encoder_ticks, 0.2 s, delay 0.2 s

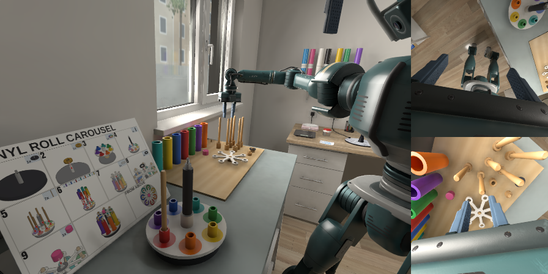R joints 76 110 -76 80 -86 91 -117, 215 -693 211, 0 0 -100, -100 5 0, 34. L joints 153 21 -121 80 -34 100 -132, 401 114 503, 0 0 -100, 0 -100 0, 110. Torso joints 428. Base. Camera 699 343 426, -31 -91 -29, -95 32 4
2909,3303,1182,2959,1075,3086,719,34,3787,2284,668,2958,1659,3186,541,110,428,0,0,2048

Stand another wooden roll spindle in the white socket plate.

2905,3302,1179,2925,1078,3083,706,34,3787,2283,667,2958,1659,3186,541,110,428,0,0,2048
